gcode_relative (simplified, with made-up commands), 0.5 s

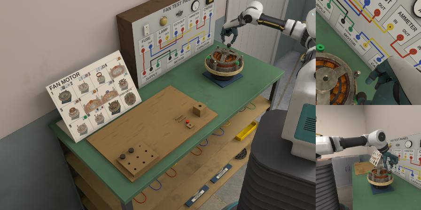R 463 -612 182, 2 0 -100, 100 -9 2, 17, tips 15 24 124, 15 70 126, 6 44 74, -10 40 66, -21 39 59. Base. Camera 94 905 1098, 36 -65 -67, -89 -45 -4

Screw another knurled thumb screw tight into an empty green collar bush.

G91 G1 X31.5 Y35.5 Z19.8 A0.0 B-0.2 C7.6 S16.6
